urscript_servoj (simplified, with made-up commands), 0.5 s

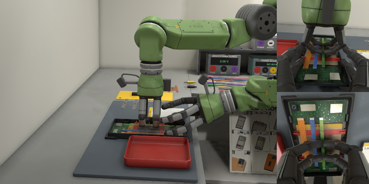R joints -21 -11 60 42 144 111 -104, 477 -44 21, 0 0 -100, -1 -100 0, 1, tips 18 -8 130, 18 8 130, -18 9 130, -18 -8 130. L joints -64 -22 21 80 86 72 -15, 429 -42 46, 94 -2 -33, 0 -100 3, 97, tips 18 56 147, 18 -56 147, -18 -57 147, -18 57 147. Torso joints 764. Base. Camera 428 1026 379, 7 -97 -24, -100 -8 1
right: servoj([-0.3707, -0.1856, 1.0482, 0.7257, 2.5109, 1.9355, -1.8221])
right: rq_move(254)
right: set_thumb([0.018, -0.008, 0.130])
right: set_index([0.018, 0.008, 0.130])
right: set_middle([-0.018, 0.009, 0.130])
right: set_ring([-0.018, -0.008, 0.130])
left: servoj([-1.1254, -0.3877, 0.3698, 1.3895, 1.5023, 1.2623, -0.2697])
left: rq_move(60)
left: set_thumb([0.018, 0.056, 0.147])
left: set_index([0.018, -0.056, 0.147])
left: set_middle([-0.018, -0.057, 0.147])
left: set_ring([-0.018, 0.057, 0.147])
set_torso([0.764])
set_base([0.000, 0.000, 0.0000])

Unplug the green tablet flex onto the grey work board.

right: servoj([-0.3695, -0.1916, 1.0724, 0.7272, 2.4957, 1.9657, -1.8389])
right: rq_move(255)
right: set_thumb([0.018, -0.007, 0.129])
right: set_index([0.018, 0.004, 0.128])
right: set_middle([-0.018, 0.005, 0.128])
right: set_ring([-0.018, -0.004, 0.128])
left: servoj([-1.1239, -0.3755, 0.3637, 1.3673, 1.4976, 1.2738, -0.2876])
left: rq_move(59)
left: set_thumb([0.018, 0.057, 0.147])
left: set_index([0.018, -0.056, 0.146])
left: set_middle([-0.018, -0.058, 0.146])
left: set_ring([-0.018, 0.056, 0.147])
set_base([0.000, 0.000, -0.0001])
